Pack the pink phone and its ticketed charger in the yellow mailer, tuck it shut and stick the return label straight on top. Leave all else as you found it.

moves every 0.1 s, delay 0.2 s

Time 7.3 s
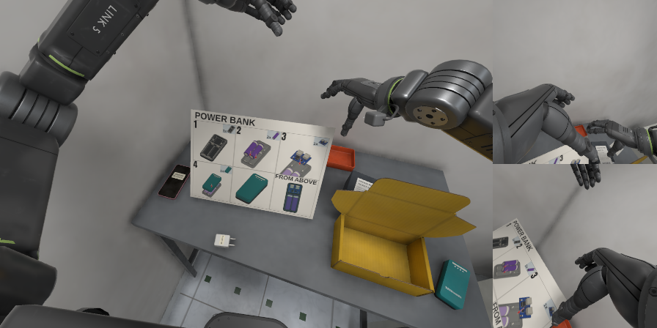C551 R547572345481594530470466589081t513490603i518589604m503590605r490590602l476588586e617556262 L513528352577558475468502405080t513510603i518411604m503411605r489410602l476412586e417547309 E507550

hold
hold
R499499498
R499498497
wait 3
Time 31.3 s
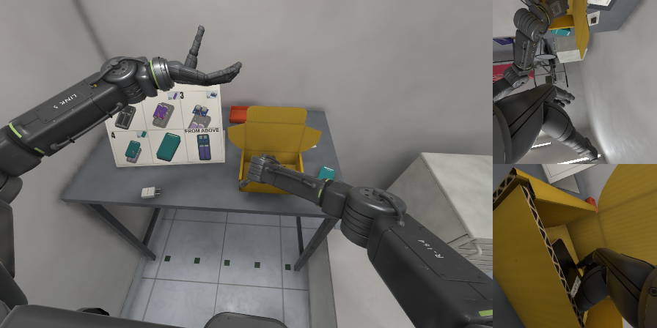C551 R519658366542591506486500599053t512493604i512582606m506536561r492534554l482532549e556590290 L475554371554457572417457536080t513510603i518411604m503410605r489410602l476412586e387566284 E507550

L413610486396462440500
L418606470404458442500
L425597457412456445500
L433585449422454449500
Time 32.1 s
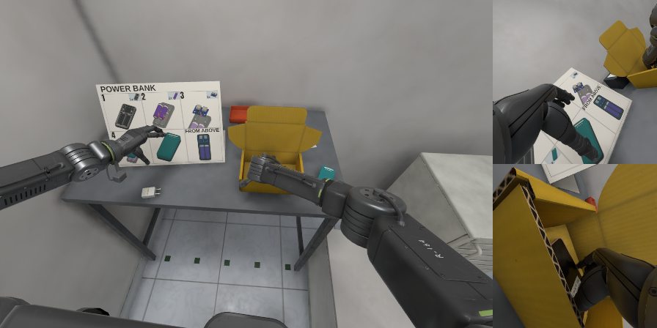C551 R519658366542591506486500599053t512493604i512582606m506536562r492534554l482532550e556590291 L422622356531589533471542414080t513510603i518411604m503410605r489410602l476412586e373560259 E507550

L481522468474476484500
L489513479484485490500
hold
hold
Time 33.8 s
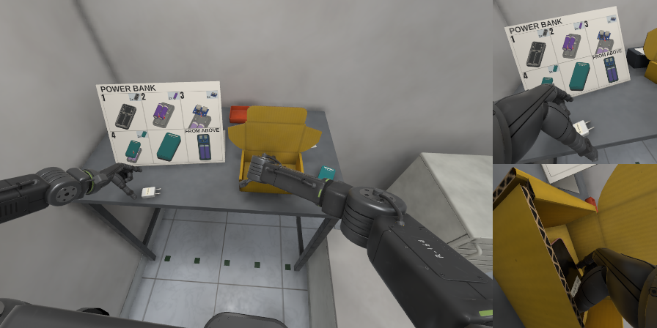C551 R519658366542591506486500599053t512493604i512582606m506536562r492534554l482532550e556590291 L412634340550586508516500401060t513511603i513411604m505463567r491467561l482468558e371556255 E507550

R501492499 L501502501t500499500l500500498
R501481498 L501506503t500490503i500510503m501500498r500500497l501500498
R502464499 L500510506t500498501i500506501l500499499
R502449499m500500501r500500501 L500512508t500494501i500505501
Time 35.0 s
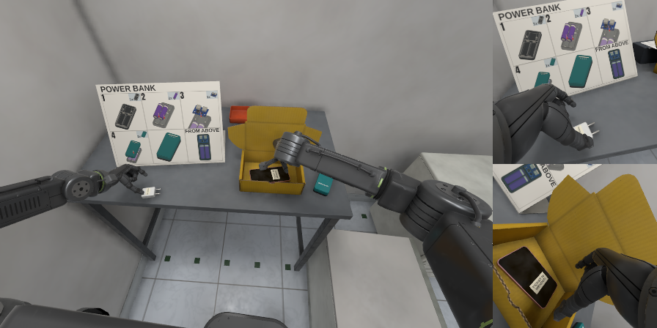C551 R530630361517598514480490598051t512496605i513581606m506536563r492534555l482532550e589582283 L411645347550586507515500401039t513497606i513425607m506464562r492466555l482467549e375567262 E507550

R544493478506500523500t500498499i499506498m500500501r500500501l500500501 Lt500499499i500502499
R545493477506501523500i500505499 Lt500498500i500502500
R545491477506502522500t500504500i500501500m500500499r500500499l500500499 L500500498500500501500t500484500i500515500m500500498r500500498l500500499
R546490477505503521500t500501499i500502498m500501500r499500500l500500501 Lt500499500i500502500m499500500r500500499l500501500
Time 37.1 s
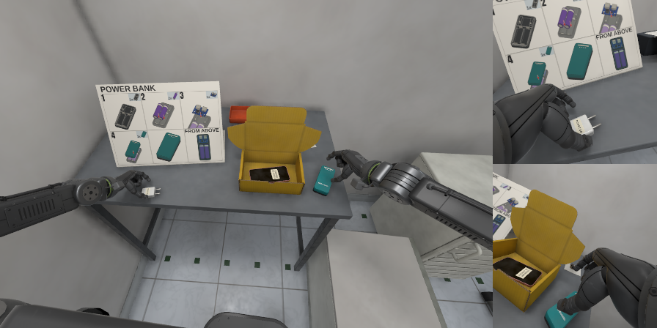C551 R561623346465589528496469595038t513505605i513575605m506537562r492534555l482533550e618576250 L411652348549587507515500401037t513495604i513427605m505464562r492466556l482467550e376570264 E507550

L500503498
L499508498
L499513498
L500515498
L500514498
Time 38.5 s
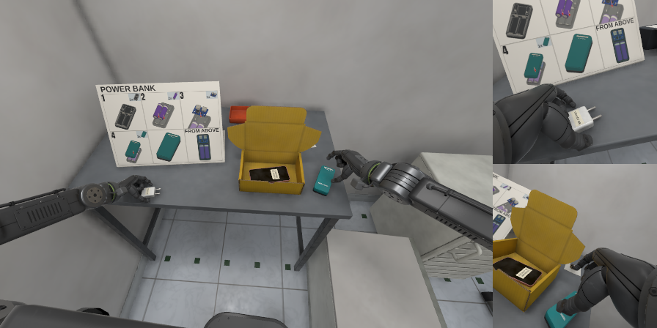C551 R561623346465589528496469595041t513503605i513576605m506537562r492534556l482533550e618576250 L411658347549587507515500401032t513492604i513430605m505464562r492466556l482467550e378575264 E507550

Lt499496500i500505500
Li500505500
Lt499496500i500505500
Lt499496500i500505500
Lt499496500
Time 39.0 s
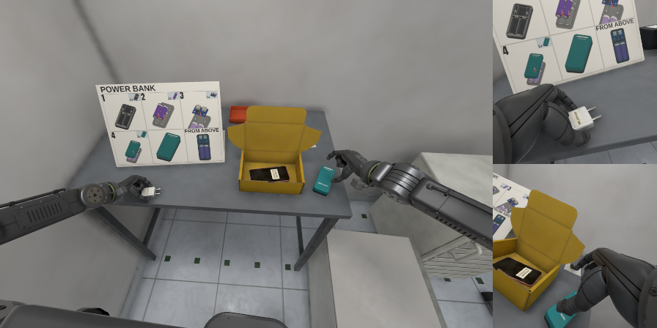C551 R561623346465589528496469595041t513503605i513576605m506537562r492534556l482533550e618576250 L411658347549587508515500401026t513488604i513435605m505464562r492466556l482467550e378575264 E507550

Lt499496500i500504500
Lt499495500i500504500
Li500504500
Lt499499500i500501500
Lt499494499i500507499m500500499r500500499l500500499
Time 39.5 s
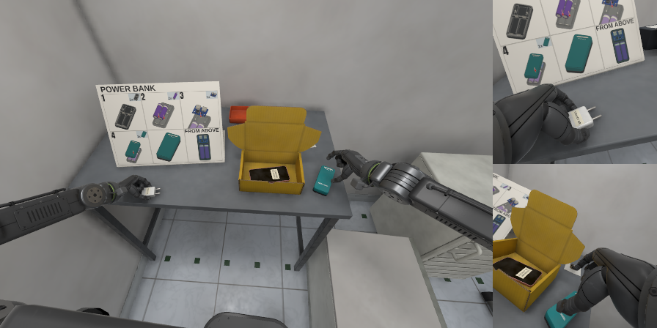C551 R561623346465589528496469595041t513503605i513576605m506537562r492534556l482533550e618576250 L411658348549587508515500401020t514485604i513439605m505464562r492466555l482467550e378575264 E507550

Lt500487497i501513497m500500497r500500497l500500498
Lt500483497i502517496l501500498
Li502516496m500500497l501500498
Lt500484497i502517496m500500497r500500498l501500498
Lr500500498
Lm500500497r500500498l500500498
hold
Lm500500497r500500498l500500498
L500499499
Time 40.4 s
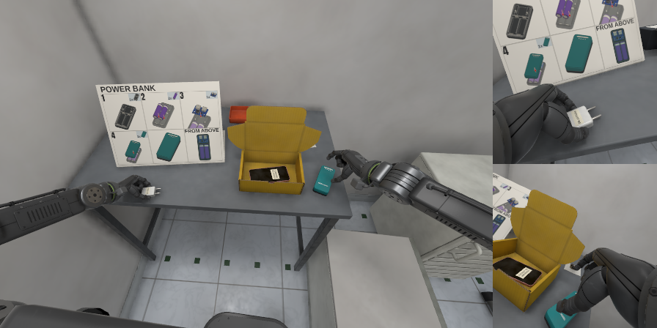C551 R561623346465589528496469595041t513503605i513576605m506537562r492534556l482533550e618576250 L411658347549587508515500401019t514483604i513440605m505463556r492467551l482467546e378575264 E507550

L501491499
L502480500m500499499r500499498l500499499e495481503
L509465501501501500500t501486497i502514496m500499499l500499499e492473502
L518455502500502500500t501491498i501509498m500499499l500499499e492474499
L534455503t501492498r500499499l500499499e495484499
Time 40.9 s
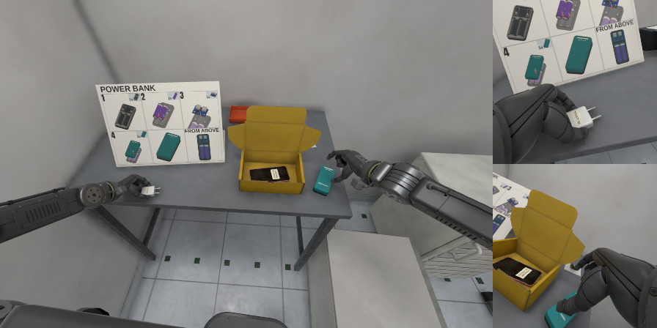C551 R561623346465589528496469595041t513503605i513576605m506537562r492534556l482533550e618576250 L411655347549587508515500401019t513483604i513440605m505463554r492466549l482466544e376571264 E507550

L548460506500503500500t501490498i501510498
L558469508t501488498i501512497
L563476510501503500500t501486498i501513497r499499499
L565482511500503500500t502485497i502515496
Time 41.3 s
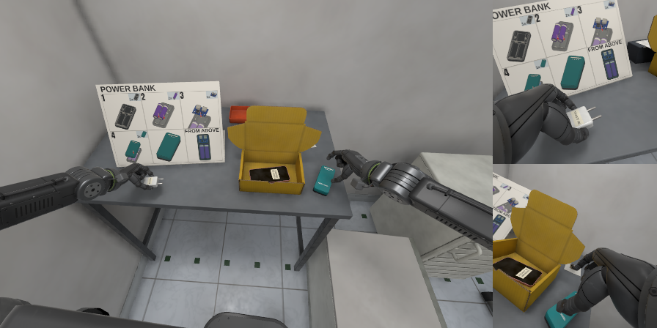C551 R561623346465589528496469595041t513503605i513576605m506537562r492534556l482533550e618576250 L422641349549587506513500401020t513484604i513440605m505462553r492465547l482465543e376567265 E507550

L566485511500504499500t501483497i502516496
L567487510500504499500t501483496r500499500
L567487510501505499500
L567487510501504500500t501489498i502512498
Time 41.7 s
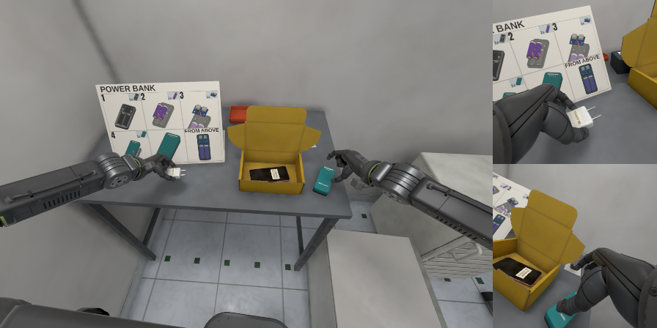C551 R561623346465589528496469595041t513503605i513576605m506537562r492534556l482533550e618576250 L443635353549587504509500400019t513483604i512440605m505462553r491464547l482465543e381574272 E507550

L567487510501504500500t501487497i502513497e534520534
L567487510500504500500t500492499i501509499
L566488510500504500500i501509498
L566487510500504500500t500490498i501511497
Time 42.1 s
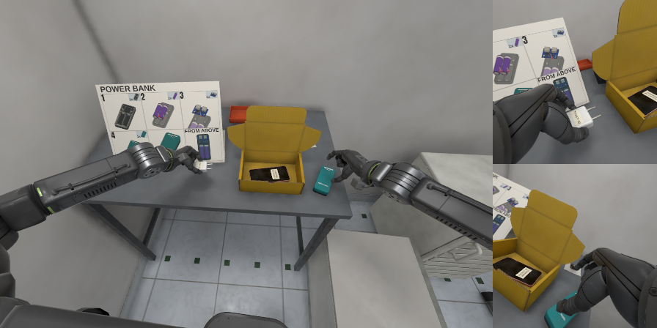C551 R561623346465589528496469595041t513503605i513576605m506537562r492534556l482533550e618576250 L465631357550587502504500400019t513483604i512440605m505462553r491464547l482465543e391582282 E507550

L566488510500504500500t501488498i502512497
L566488510501504500500t501486497i502513497
L566489510501504500500t501484497i502515497
L567492510501504500500t501483496i502516496e555505528
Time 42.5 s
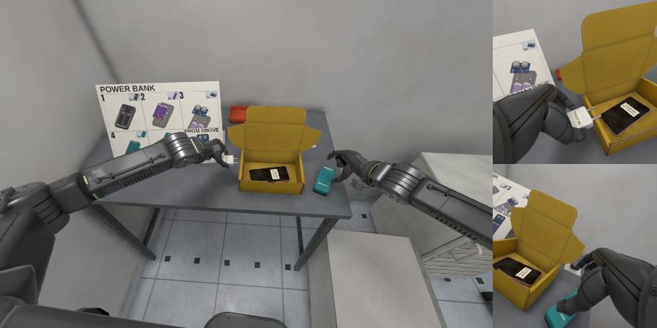C551 R561623346465589528496469595041t513503605i513576605m506537562r492534556l482533550e618576250 L487628360550587499499500400020t513484605i512440605m505462553r491464547l482465543e406586292 E507550

L566497510e557503525
L560509509500503500500
L551520507
L534531504501502499500
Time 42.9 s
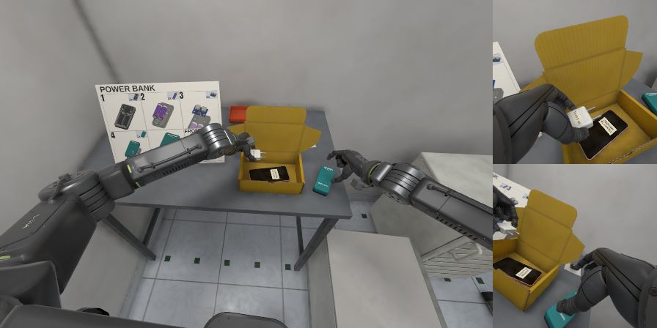C551 R561623346465589528496469595041t513503605i513576605m506537562r492534556l482533550e618576250 L508626364549587498495500400019t513483604i512440605m505462553r491464547l482465543e424588301 E507550

L518535502501501499500
L505528500
hold
hold
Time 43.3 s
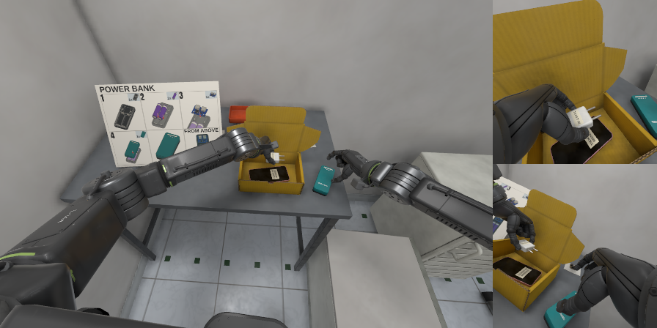C551 R561623346465589528496469595041t513503605i513576605m506537562r492534556l482533550e617576249 L520635366550587496493500400019t513483604i512440605m505462553r491464547l482465543e433592301 E507550

Lt500489498i502512497
Lt500493499i502508499
hold
Lm500500501r500500501
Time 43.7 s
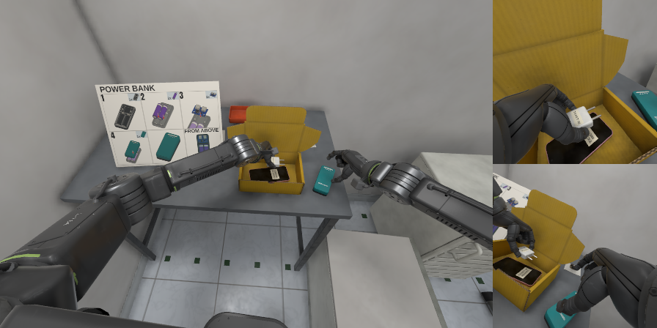C551 R561623346465589528496469595041t513503605i513576605m506537562r492534556l482533550e618576249 L520638366550587497493500400020t513484604i512440605m505462553r491464547l482465543e434593300 E507550

hold
L497499499
hold
hold
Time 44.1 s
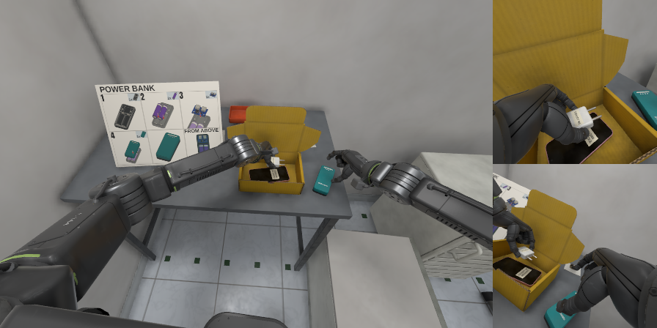C551 R561623346465589528496469595041t513503605i513576605m506537562r492534556l482533550e618576249 L520638366550587497493500400020t513484605i513440606m505462554r492464548l482465543e434593300 E507550

hold
hold
L499506498
L499513498
L499526498
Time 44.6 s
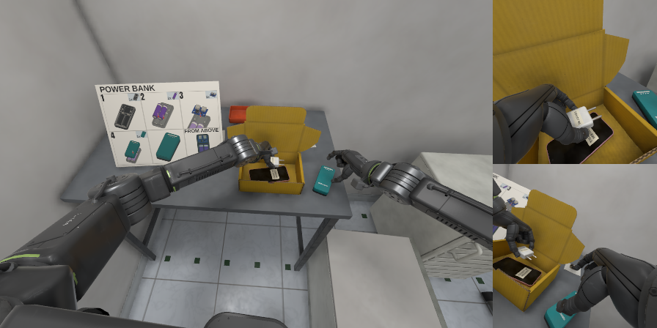C551 R561623346465589528496469595041t513503605i513576605m506537562r492534556l482533550e618576249 L519638366550587497493500400020t513484605i513440606m505462554r492464548l482465543e434593300 E507550

L498535498
L498538498e513510494
L499536498t501490498i500509497e513508495
L499525499t502489498i501511497r500500499
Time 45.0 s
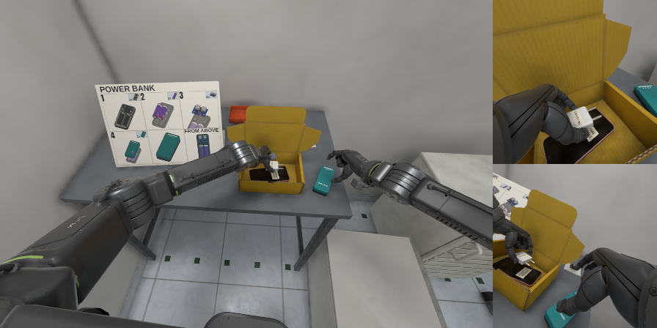C551 R561623346465589528496469595041t513503605i513576605m506537562r492534556l482533550e618576250 L519647366550587496493500400020t513484605i513440606m505462554r492464548l482465543e436596298 E507550

L499516499t501491499i501509498
Lt500497500i501503500r500500499
Lt499501500i500499501r500500501
Lt499501500i500498501r500500501
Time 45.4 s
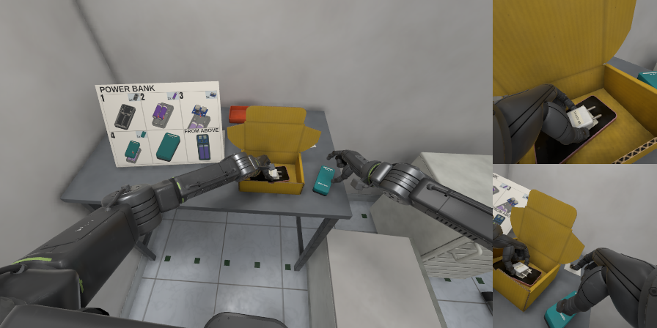C551 R561623346465589528496469595041t513503605i513576605m506537562r492534556l482533550e618576250 L519655366550587497493500400020t514484605i513440605m505462554r492464547l482465543e439598297 E507550

L499502499t499502500i500498500
Lt499502500i500497500
Lt499506500i500491500m500500501r500500501l500500501
Lt499509500i500488500m500501504r500502503l501502502
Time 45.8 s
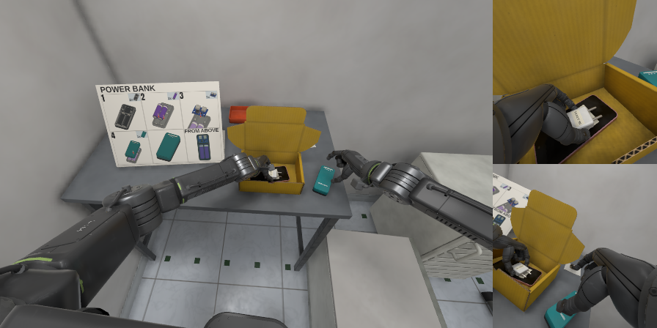C551 R561623346465589528496469595041t513503605i513576605m506537562r492534556l482533550e618576250 L519655366550587497493500400023t514486605i513439606m505462554r492464548l482465543e439598298 E507550

Lt498510499i499487499m500501506r500501502l500502504
Lt498509499i499490499m500501506r500502503l500501503
Lt498502500i498494499m500500504r500502503l500500502
Lt500497500m500500503l501500501
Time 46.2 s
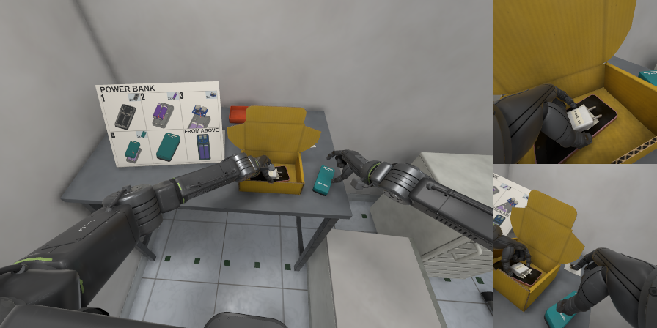C551 R561623346465589528496469595041t513503605i513576605m506537562r492534556l482533550e618576250 L519655366550587497493500400037t513495604i514428605m505463559r492465551l482467546e439598298 E507550

Lr500500502l500500501
Lt500496500i498499500l500500501
Lt500495500i499507500r500499502l500500502
Lt500489500i500514500m500500498r500499499l501500500
Lt501485499i501519499m500500497r500500498l501499498
